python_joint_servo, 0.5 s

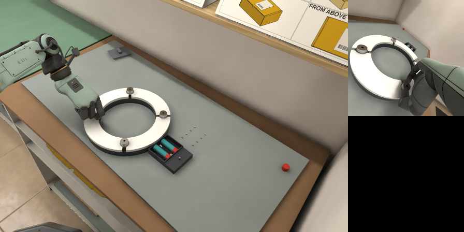R joints -30 8 71 -34 -94 116, 479 90 808, 1 0 -100, 13 -99 0, 9, tips 22 36 128, 24 74 130, 8 54 76, -14 51 68. Torso joints 825. Base. Camera 168 -549 1510, 53 45 -72, 68 -73 5
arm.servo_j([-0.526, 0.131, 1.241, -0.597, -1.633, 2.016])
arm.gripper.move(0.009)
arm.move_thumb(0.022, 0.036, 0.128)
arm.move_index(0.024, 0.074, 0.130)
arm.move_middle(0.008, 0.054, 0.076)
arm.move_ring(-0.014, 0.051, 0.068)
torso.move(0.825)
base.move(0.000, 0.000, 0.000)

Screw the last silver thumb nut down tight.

arm.servo_j([-0.430, 0.361, 0.916, -0.345, -1.825, 2.570])
arm.gripper.move(0.000)
arm.move_thumb(0.023, 0.045, 0.124)
arm.move_index(0.025, 0.065, 0.125)
